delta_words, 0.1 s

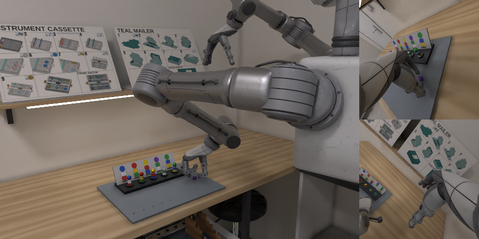R 151 45 1184, 0 100 0, -73 0 69, 104, tips 9 -10 133, 25 112 135, 7 113 135, -11 113 131. L 46 477 1056, -2 100 0, 99 2 -14, 12, tips 16 -31 122, 18 -71 123, 7 -47 80, -11 -44 71. Base. Camera 497, -1 23 97, 100 2 0

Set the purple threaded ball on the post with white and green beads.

R right 0 tipaway 0t500500500 L down 7 tipaway 0t500500500i500499500m500500500r500500500 B500500500
